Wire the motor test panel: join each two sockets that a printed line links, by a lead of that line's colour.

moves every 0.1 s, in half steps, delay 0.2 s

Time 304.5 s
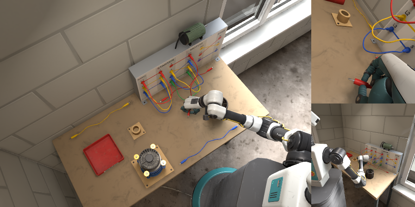C567 R532836379493599491406497535000t517535606i519555608m506543567r491540559l479541554e627813344

R496444494478554509500i502489493m500501498r499501499
R495448502476554508500
R491452513473552509500
R489456521470552510500t502511494m500501499r500502499l500500499
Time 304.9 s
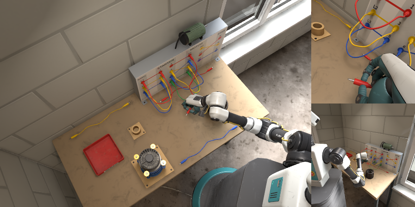C567 R531825377482596480426500568000t517535606i521555608m506544563r490542557l478542552e626814343

R487458529469552509500
R488460532469550509500
R487460534469550509500
R486460533469550509500
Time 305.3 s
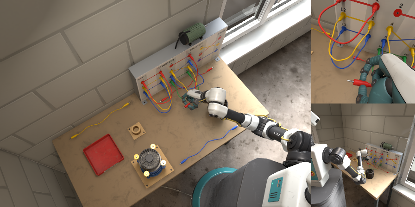C567 R528816382466589470455513588000t517535606i523555608m506545562r490543556l478542551e621812346

R486460533469550509500
R487460531470550510500
R488464532470550512500
R490468533468550511500t503511494
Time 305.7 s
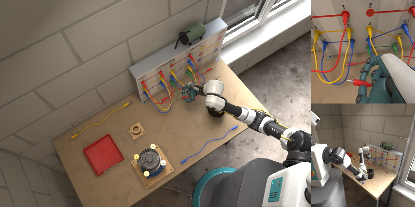C567 R525809389449579466486531594000t517535606i523555608m506545562r490543556l478542551e616807352

R492474534469550509500
R494478535470550507500
R494482535470550507500
R494482535469550509500
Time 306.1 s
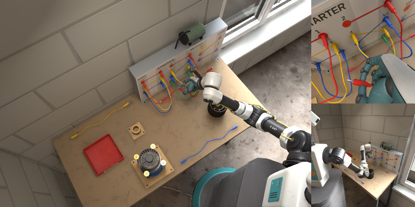C567 R522803396433568471515552584000t517535606i523555608m506545562r490543556l478542551e611803356

R495482533470550510500t504511494
R496482534471550508500
R494484535471548508500
R493486537472544506500
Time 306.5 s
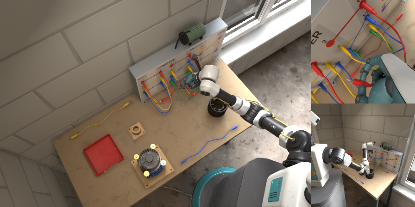C567 R520799405420558483538570561000t518535606i523555608m506545562r490543556l478542551e607798360

R487492538477536506500
R484498541484526505500
R482504540492514503500
R481506538497506501500
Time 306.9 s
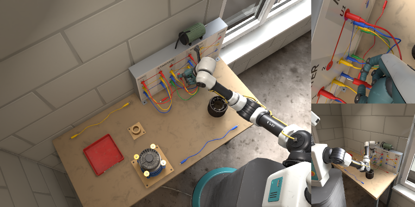C567 R518798414415553497549580534000t519535606i523555608m506545562r490543556l478542551e601794362

R484506528
R491502518
R497498505
hold
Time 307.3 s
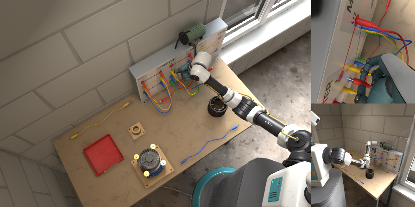C567 R514800421415552499549582530000t519535606i523555608m506545562r490543556l478542551e595789363

R502496496
hold
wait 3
R502496496499500502500t503511494i498488492
hold
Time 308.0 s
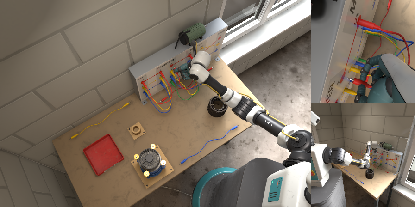C567 R513800422415552499549582530000t519535606i523555608m506545562r490543556l478542551e595789363

hold
Ri500489493
hold
Rt502511495i501490494
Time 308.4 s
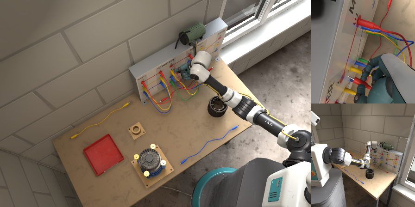C567 R514800422414551499549582530000t521535606i521555608m506545562r490543556l478542551e595789363

hold
hold
hold
Rt500510496
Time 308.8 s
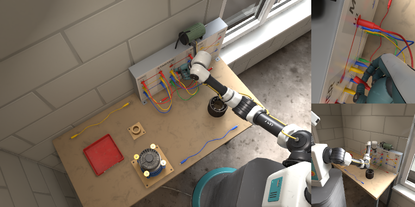C567 R513800422414551499549582530000t522535605i519555608m506545562r490543556l478542551e595789363

hold
R502496496505496503500
R500496496509492504500
R496498494514488507500
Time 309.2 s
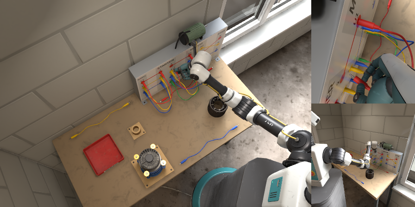C567 R513800422414551499549582530000t522535606i519555608m506545562r490543556l478542551e595789363

R495500493515486510500
R496498494515488510500t499510495
R498498495512490508500
hold
